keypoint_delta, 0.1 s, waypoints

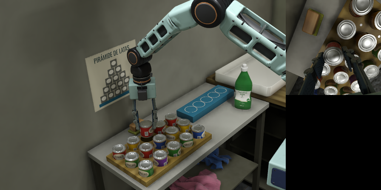R -55 705 1101, -1 100 0, 100 1 -3, 49. Camera 795, -4 47 88, 100 9 0

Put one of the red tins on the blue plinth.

R519440520512501499492499501
